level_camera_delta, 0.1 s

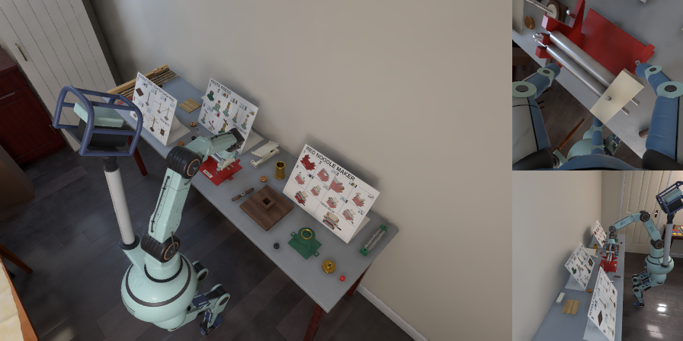R -198 1259 1170, -32 89 33, 63 46 -62, 121, tips 0 -68 147, 60 34 147, -60 34 147. Base. Camera 1396, -1 76 65, 100 2 0

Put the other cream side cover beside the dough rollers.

R500498500500500500499t500500500i500500500m500501500 B500500500
